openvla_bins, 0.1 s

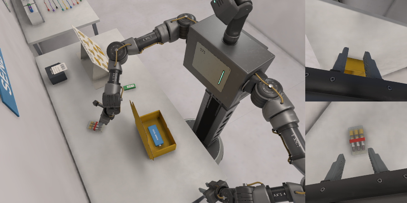R -307 109 1320, -49 40 77, 16 -83 54, 54. L 257 426 1093, -35 17 92, -82 42 -39, 35. Base. Camera 1289, 0 -54 -84

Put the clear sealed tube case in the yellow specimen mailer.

127 128 128 128 128 127 189 128 128 128 128 128 128 81 128 128 128
